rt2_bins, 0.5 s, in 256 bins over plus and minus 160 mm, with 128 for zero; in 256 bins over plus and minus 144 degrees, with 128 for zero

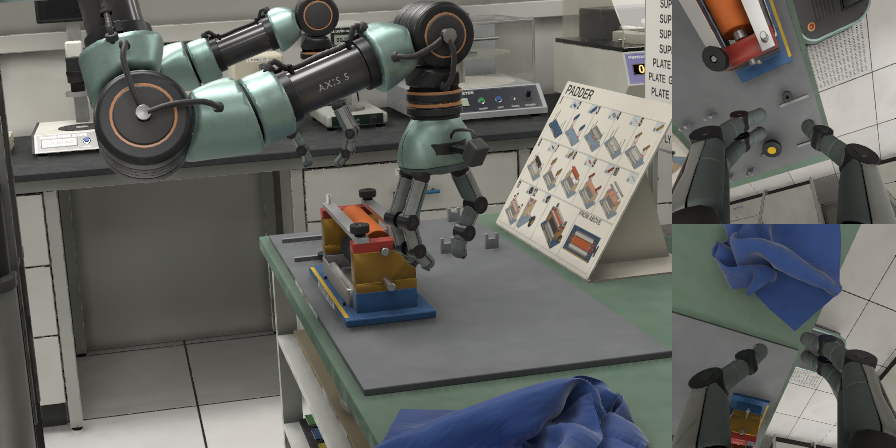R 421 -339 1016, 0 0 -100, -93 -36 0, 36, tips 0 -27 145, 12 26 147, -12 26 147. L 421 323 1013, 0 0 -100, -90 43 0, 38, tips 0 28 146, 12 -27 147, -12 -27 146. Base. Camera 84 -1488 1332, 19 96 -23, 98 -20 -5

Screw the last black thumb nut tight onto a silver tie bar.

0 128 128 128 128 128 128 182 128 128 128 128 128 128 128 128 128 123 136 59 128 128 136 177 128 128 128 128 128 128 128 128 128 128 128 128
